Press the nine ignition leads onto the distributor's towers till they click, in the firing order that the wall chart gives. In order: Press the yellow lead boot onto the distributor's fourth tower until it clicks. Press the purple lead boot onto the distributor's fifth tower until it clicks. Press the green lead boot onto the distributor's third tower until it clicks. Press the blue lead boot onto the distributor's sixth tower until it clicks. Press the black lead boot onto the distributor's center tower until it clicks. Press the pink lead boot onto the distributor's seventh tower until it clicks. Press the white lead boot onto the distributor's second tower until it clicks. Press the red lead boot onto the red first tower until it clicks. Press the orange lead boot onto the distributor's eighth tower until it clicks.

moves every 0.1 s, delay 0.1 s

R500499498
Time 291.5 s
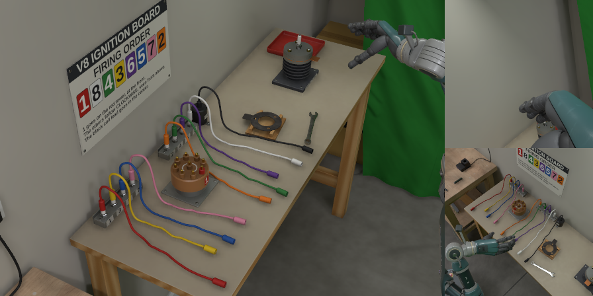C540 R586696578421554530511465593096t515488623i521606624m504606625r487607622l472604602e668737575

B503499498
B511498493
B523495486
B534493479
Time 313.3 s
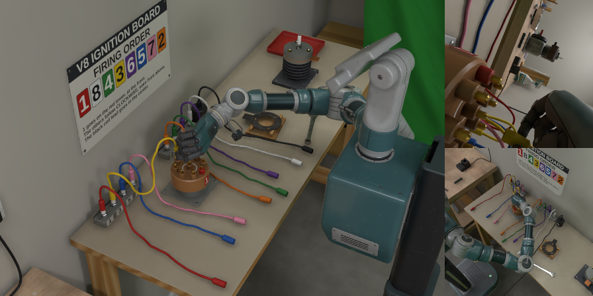C540 R472772562405531489511499401003t519534605i518558607m506545563r490542556l478542550e593760604

R496512497502499508500
R498510498501500505500
R500506498501500502500
R500504498
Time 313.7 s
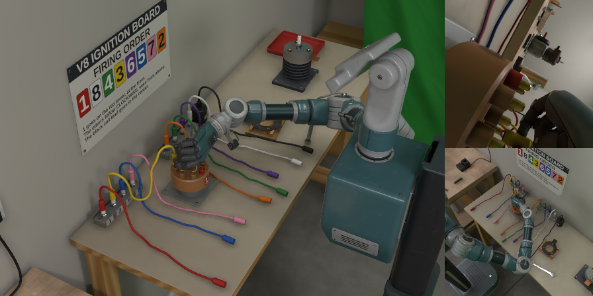C540 R471775562403523489511502401003t518534606i519558607m506545563r490543556l478542550e593766601

R500505498
R500505499
R500505499
hold
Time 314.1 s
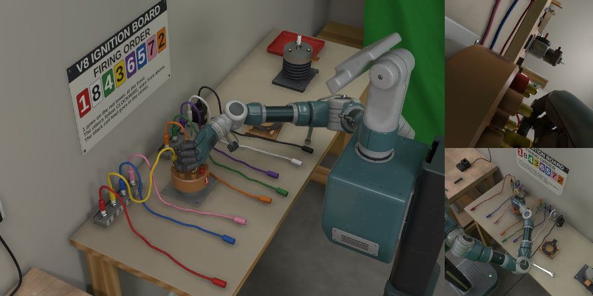C540 R471777561403523489512502401003t517534606i519559607m506545563r490543556l478542550e593767601

hold
hold
R500506501494501498500
R501510502488501497500
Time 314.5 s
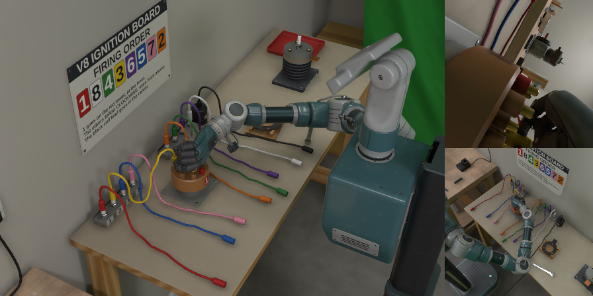C540 R471777561403524489511499401002t517535605i519559607m506545563r490543556l478542550e593767600

R501513502488501498500e503512492
R500514501491501499500e502511493
R500516500494500498500e502512492
R500517500495500498500e501515490
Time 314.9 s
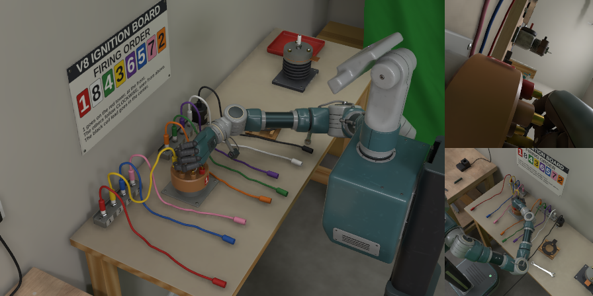C540 R471780562404523486510485402002t514535605i519559608m506545563r490543556l478542550e594771598

R500514500495500499500e501515490
R500512500495500499500e501513491
R500508500502500500500e502505497
R500504500509500501500
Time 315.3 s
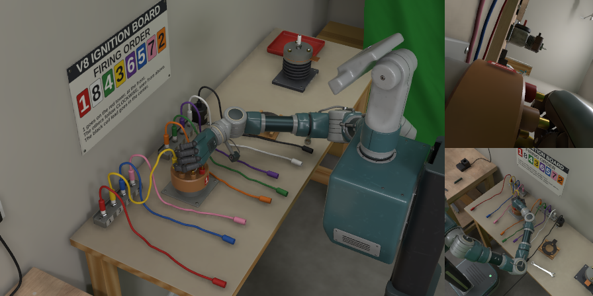C540 R471780562404525486509482402002t513535605i519559608m506545563r490543556l478542550e594773596

R500503500508499502500
hold
R500504500501500501500
hold
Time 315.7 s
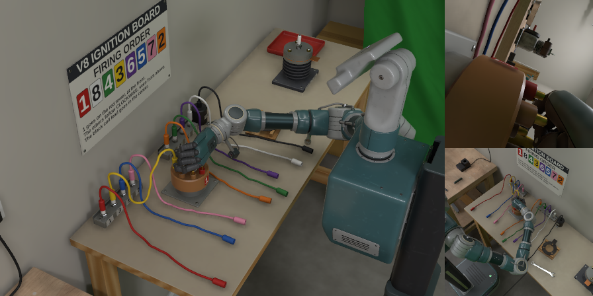C540 R471780562404524488510489401002t515535605i519559608m506545563r490543556l478542550e594772597

hold
R500500500502500500500
R500497500504500500500
R500497500
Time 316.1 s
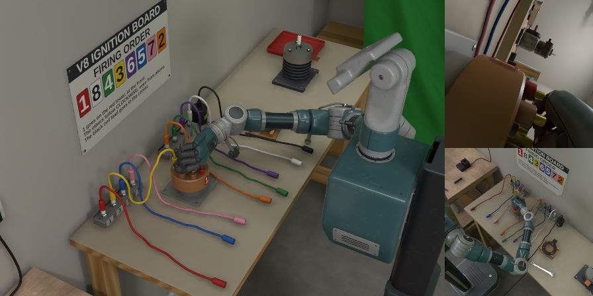C540 R471779562404525488510492401002t516535605i519559608m506545563r490543556l478542550e594771598

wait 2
Rt501507496i501491496
R501498500t499500500i500499500
Rt500499500i500501500
Rt500498500i500501500
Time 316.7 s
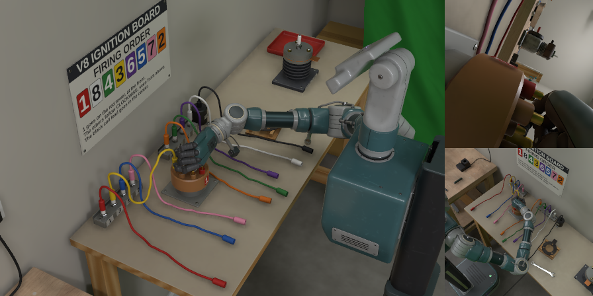C540 R471779562404525488510493401004t516534606i519560608m506545563r490543556l478542550e594771598

Rt500497500i500501499
Rt500497500i500502499
Rt500496500i499505499m500499504r500498503l500499503
Rt501497500i499505499m500500506r500497504
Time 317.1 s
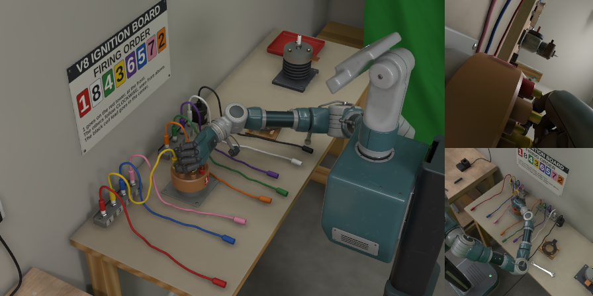C540 R471779562404524489510493401009t516531606i519563608m506545563r490543556l478542551e594771598

Ri499503500m500500506r500500505l501498506
Rt501499501i499500501m500500506r500499504l500499503
R501500498m500499505r500500502
R502500499i500499500r500500502l500500502
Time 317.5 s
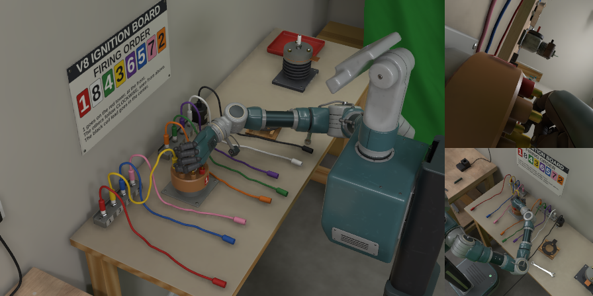C540 R471779562404524489510493401013t517528606i517567608m506545572r490541562l478540556e594771598

R506499499m500499502r500500502
R511496500
R517493501500500499500r500500502l501500502
R524491503500501496500
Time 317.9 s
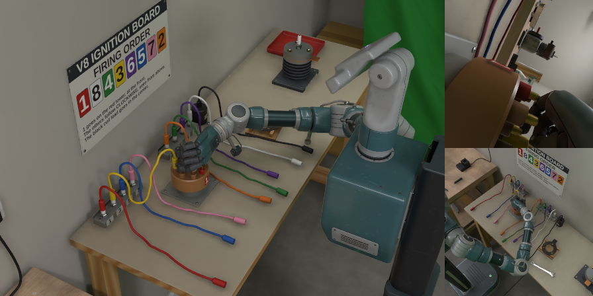C540 R474778563404525489510493401012t517528607i518566608m506543574r490541564l478540558e598769599

R529491505498502489500r500500502
R532492506497504481500
R531495506496506476500e520459518
R528497506495506474500e515461515
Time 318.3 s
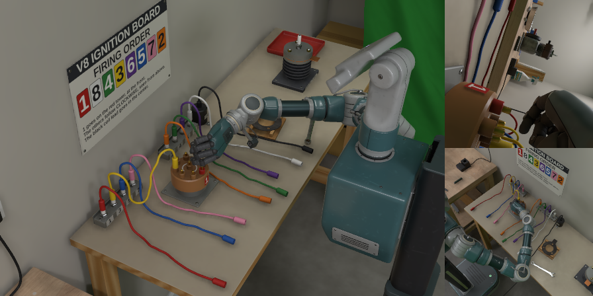C540 R486775565410542492504488401012t517528607i518566608m506543574r490541566l479540559e608757606

R526499507495506474500
R525500507495506474500
R524502506495507473500
R524503506495507473500
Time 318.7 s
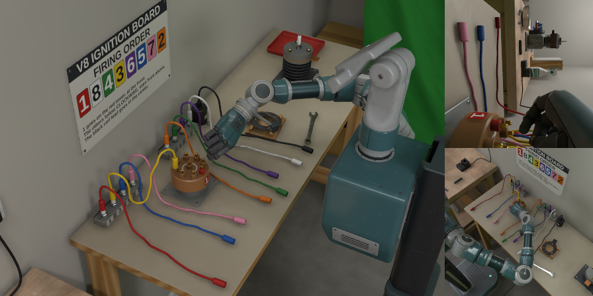C540 R498776569430572495489482402012t517528607i518566608m506543574r490541566l479540559e611746609

R523505507496506473500
R523506507496506474500
R522508507495506474500
R523509507495507473500
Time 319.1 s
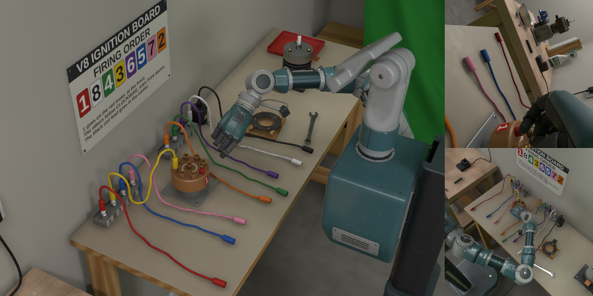C540 R509780572461592494474483405012t517528607i518566608m506543574r490541566l479540559e610742610

R524511507495507473500
R524513508496506474500
R525516508496506474500e495497501
R526518508496506474500
